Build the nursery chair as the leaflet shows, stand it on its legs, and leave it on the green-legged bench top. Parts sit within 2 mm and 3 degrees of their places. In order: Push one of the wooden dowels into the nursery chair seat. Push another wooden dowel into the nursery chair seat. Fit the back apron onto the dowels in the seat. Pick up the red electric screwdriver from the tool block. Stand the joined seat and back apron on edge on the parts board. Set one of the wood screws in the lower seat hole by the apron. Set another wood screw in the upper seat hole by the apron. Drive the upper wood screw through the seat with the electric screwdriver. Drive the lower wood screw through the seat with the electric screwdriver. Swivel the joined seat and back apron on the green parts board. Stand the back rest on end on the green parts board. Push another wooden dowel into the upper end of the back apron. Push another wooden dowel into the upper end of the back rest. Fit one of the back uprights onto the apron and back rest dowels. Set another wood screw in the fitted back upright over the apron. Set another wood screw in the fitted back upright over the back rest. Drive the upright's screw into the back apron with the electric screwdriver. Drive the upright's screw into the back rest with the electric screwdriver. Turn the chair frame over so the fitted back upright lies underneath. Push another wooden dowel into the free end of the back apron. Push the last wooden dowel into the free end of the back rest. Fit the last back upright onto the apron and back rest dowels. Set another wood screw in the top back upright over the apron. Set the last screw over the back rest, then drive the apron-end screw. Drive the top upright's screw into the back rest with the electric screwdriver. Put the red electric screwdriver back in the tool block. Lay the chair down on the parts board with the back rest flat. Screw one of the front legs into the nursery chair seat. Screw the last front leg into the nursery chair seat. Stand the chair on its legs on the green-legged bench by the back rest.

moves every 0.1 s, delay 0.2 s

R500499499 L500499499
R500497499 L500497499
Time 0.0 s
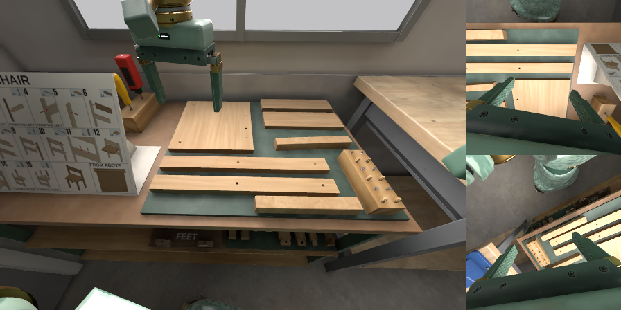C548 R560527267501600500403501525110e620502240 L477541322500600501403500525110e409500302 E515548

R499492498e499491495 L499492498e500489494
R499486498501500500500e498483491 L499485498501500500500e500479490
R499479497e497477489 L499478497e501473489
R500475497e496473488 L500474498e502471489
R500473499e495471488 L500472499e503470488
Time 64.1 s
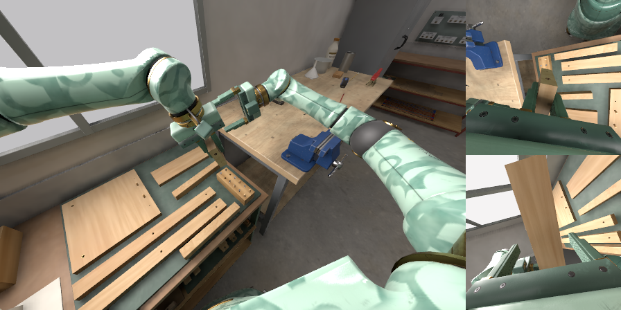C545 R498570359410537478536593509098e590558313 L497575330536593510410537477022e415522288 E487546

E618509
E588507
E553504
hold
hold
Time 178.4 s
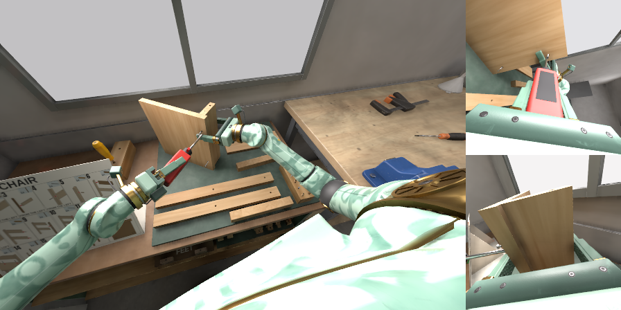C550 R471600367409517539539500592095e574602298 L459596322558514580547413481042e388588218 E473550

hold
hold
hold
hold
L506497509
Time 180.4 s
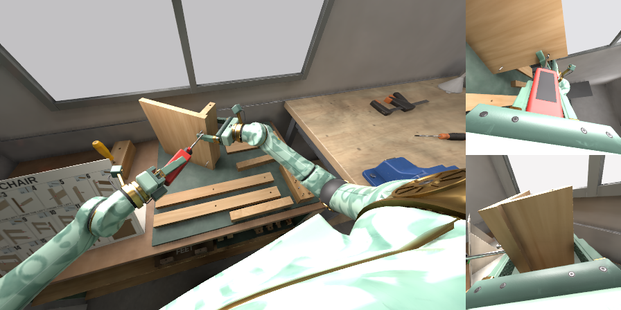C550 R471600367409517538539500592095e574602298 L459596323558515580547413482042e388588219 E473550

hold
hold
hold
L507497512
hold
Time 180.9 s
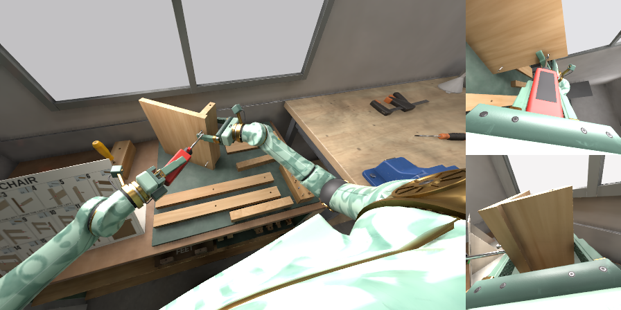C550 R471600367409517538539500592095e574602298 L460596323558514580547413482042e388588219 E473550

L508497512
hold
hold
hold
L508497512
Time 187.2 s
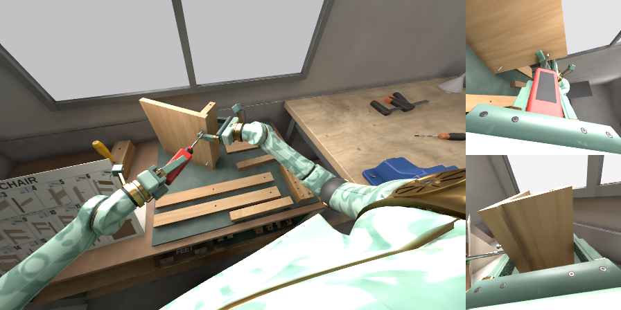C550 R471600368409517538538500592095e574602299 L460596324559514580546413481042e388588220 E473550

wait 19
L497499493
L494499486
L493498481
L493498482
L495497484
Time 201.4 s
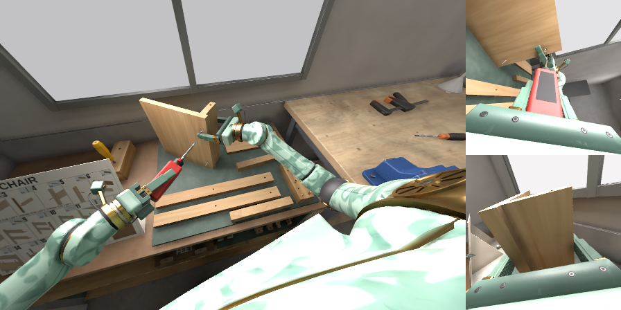C550 R471600368409517538539500592095e574602299 L456594310559513580546413481042e384585206 E473550

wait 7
L500500506
L500500512
L500501514
L499501513501499500500
L500500511
L502500507
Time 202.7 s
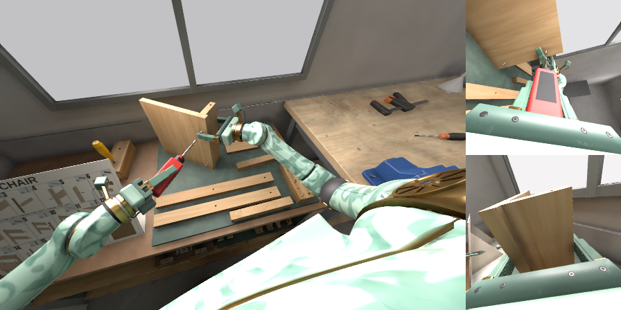C550 R471600368409517538539500592095e574602299 L455594314559513580546413481042e384585210 E473550

L503500505
L503499503
L503499503
L503500502
L502500501
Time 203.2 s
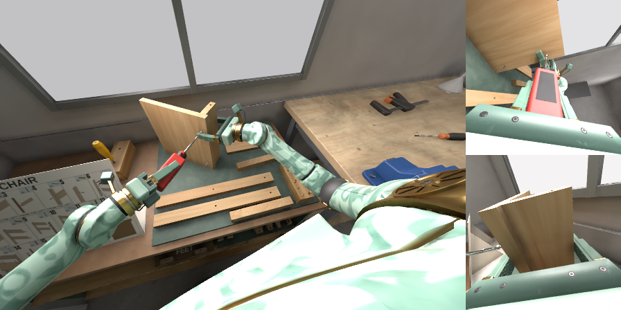C550 R471600368409517538539500592095e574602299 L456595319558513581546413480042e386587213 E473550

hold
hold
hold
hold
hold
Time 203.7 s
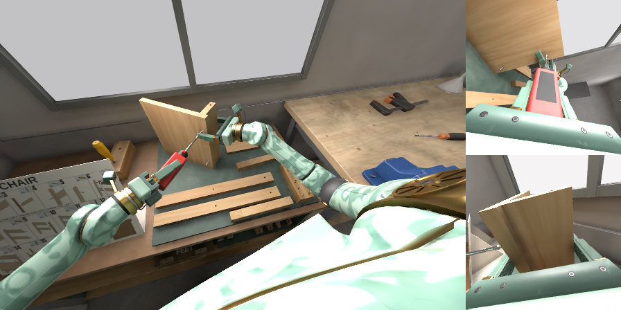C550 R471600368409517538538500592095e574602299 L457595319558512581546413480042e387588214 E473550

L502499502
L503499505
L503499507
L503499508e499496511
L504499509
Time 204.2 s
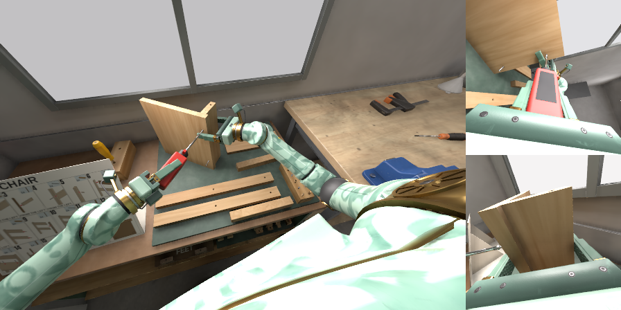C550 R472600368409518538538501592095e574601299 L457595320558512581546413480042e387588214 E473550

L505498510
R499500495 L506499511
L506499511
L505499510
hold
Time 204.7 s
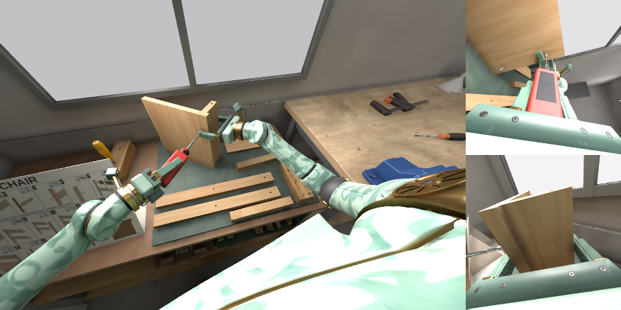C550 R472600370409518538539502592095e574601300 L458595322558512581545413480042e387587217 E473550

L504499509
hold
hold
L504500507
hold
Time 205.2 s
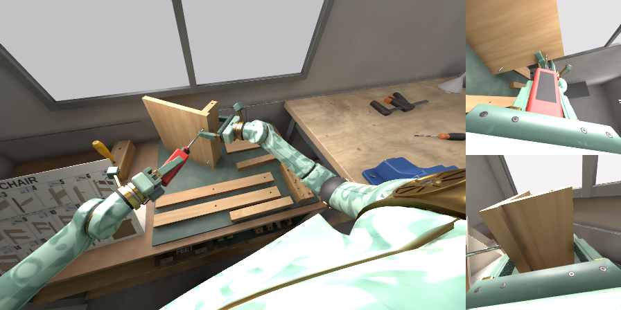C550 R473600370410518539540502592095e574601300 L458594322558511580545413479042e387587218 E473550

hold
hold
hold
L503500507
hold
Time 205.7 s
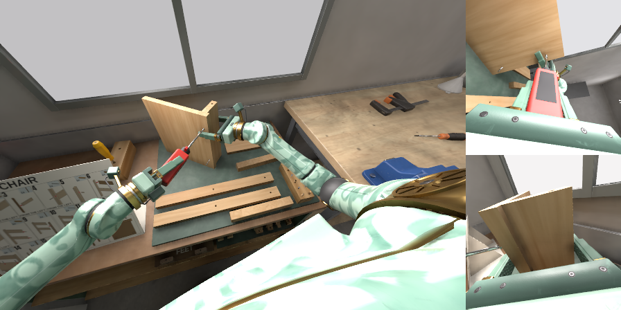C550 R472600370410517539540501592095e574602299 L458595322558511580545413480042e387587218 E473550

L503499507
L503499507
hold
L503500507
hold
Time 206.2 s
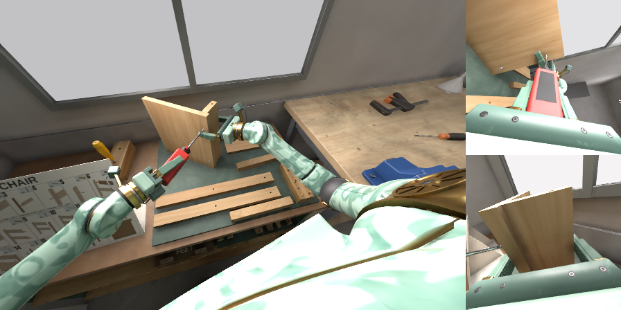C550 R472600370410517539540501592095e574602299 L458595323558511580545413480042e387587218 E473550

hold
hold
L503499507
hold
hold
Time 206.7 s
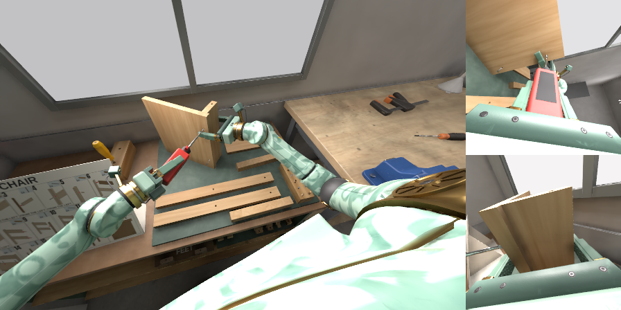C550 R472600370410517539540501592095e574602299 L458595323558511580545413480042e387587218 E473550

L503500506
hold
L503500507
hold
hold
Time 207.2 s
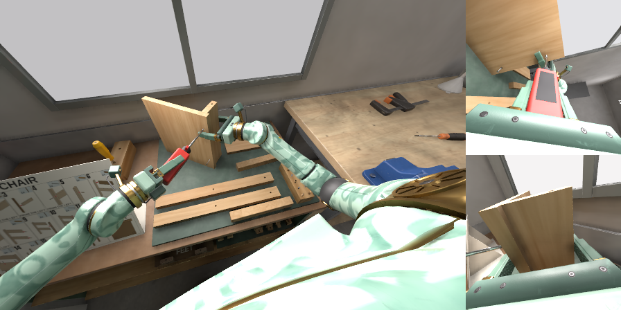C550 R472600370410517539540501592095e574602299 L458595323558511580545413480042e388587219 E473550

hold
hold
L503499507
hold
hold
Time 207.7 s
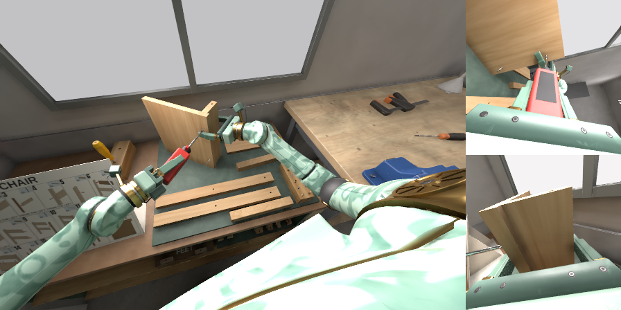C550 R472600370410517539540501592095e574602299 L459595324558511580545413480042e388587219 E473550

L503500507500500502500
hold
hold
hold
hold
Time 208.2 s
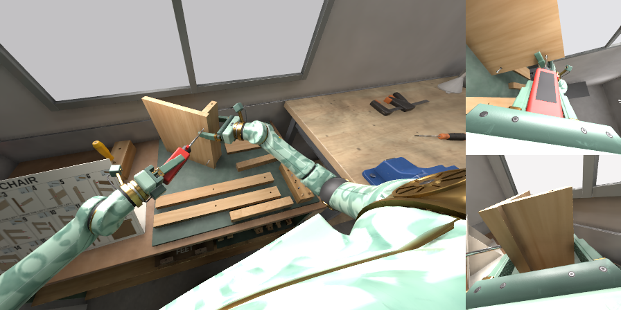C550 R473600370410517539540501592095e574601299 L459595324559511580545413479042e388587219 E473550

L504499507
hold
hold
hold
hold
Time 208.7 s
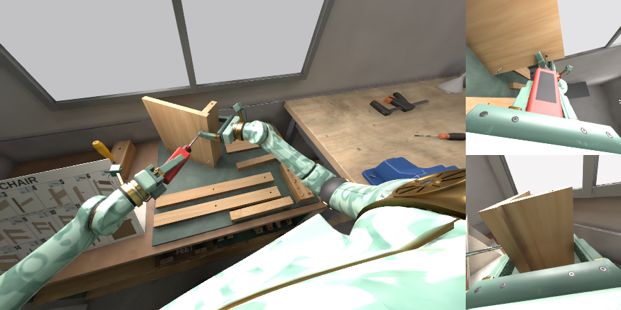C550 R473600370410518539540501592095e574601299 L459595324558511580545413480042e388587219 E473550

L504499507
hold
hold
hold
hold
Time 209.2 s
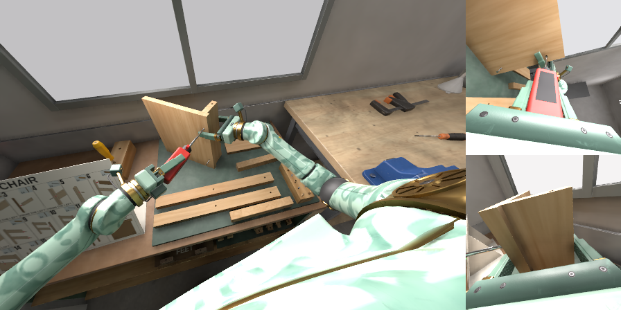C550 R473600370410518539540501592095e574601299 L459595324558511580545413480042e388587220 E473550

L504499507
hold
hold
L504500507
hold
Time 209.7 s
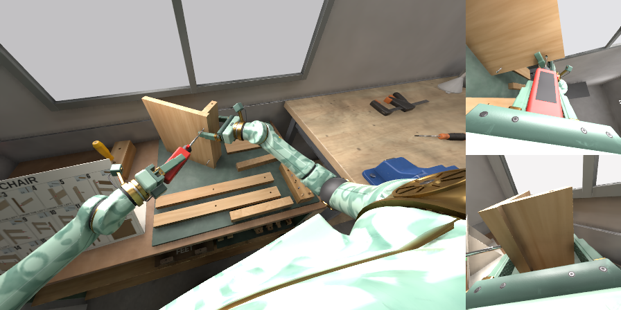C550 R473600370410517539540501592095e574601299 L459595324558511580545413480042e388587220 E473550

L504499507
hold
L504499508
hold
hold
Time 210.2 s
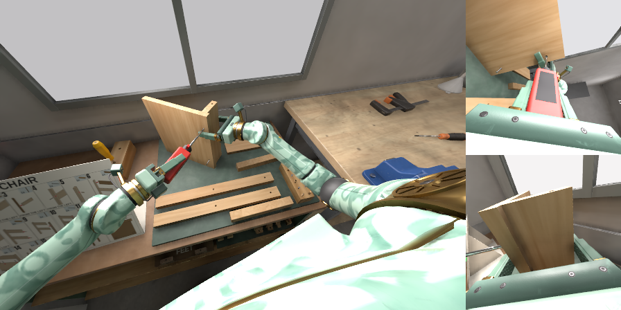C550 R473600370410517539540501592095e574601299 L459595325558511580545413480042e388587220 E473550

hold
hold
hold
L504499508
hold
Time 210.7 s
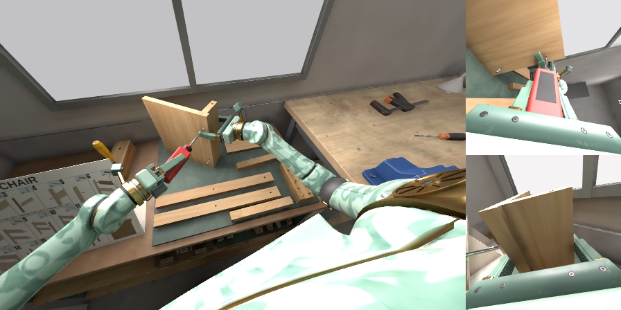C550 R473600370410517539540501592095e574601299 L459595325559511580544413480042e388587220 E473550

hold
hold
hold
L504499508
hold
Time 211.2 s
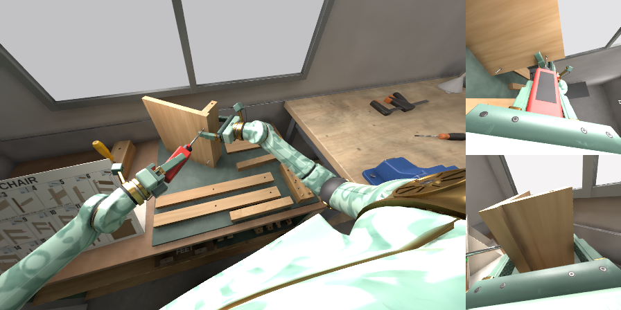C550 R473600370410517539540501592095e574601299 L459595325559511580544413480042e388587220 E473550

hold
hold
hold
L504499508
hold
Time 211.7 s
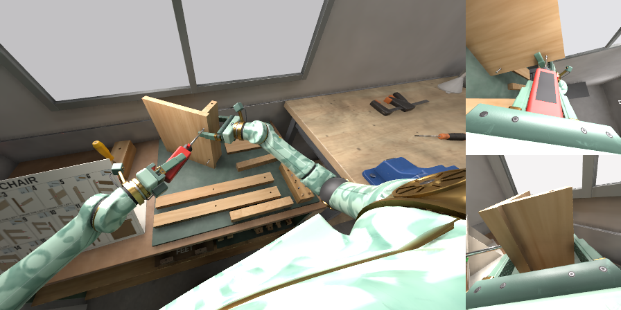C550 R473600370410517539540501592095e574601299 L459595325559511580544413480042e388587221 E473550

hold
hold
hold
L504499508
L505499508
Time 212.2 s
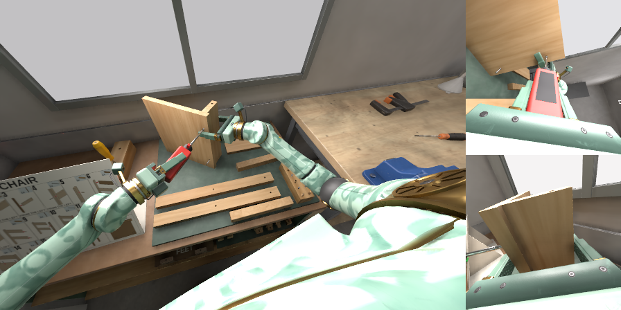C550 R473600370410517539540501592095e574601299 L459595326559511580544413480042e388587221 E473550

hold
L504500508
L504499508
L504499509
hold
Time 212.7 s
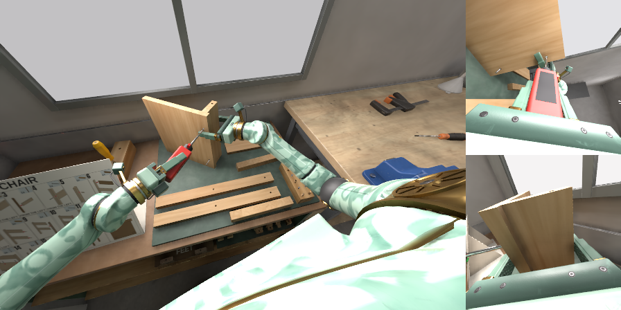C550 R473600370410517539540501592095e574601299 L460595326558511580544413480042e389588221 E473550

hold
hold
L505499508
hold
hold
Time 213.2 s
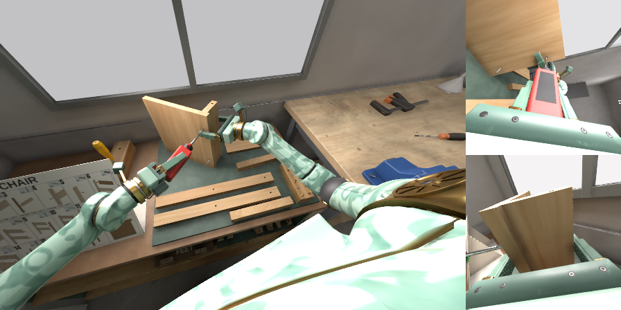C550 R473600370410517539540501592095e574601299 L460595326559511580544413480042e389587221 E473550

hold
L504499508
L504499509
hold
hold
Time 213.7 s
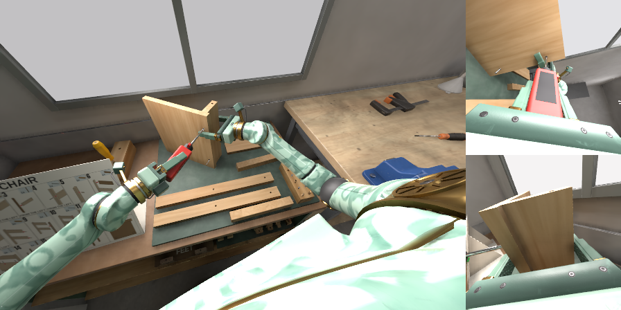C550 R473600370410517539540501592095e574601299 L460595326558511580544413480042e389588221 E473550

L505500508
hold
hold
L505499509
hold
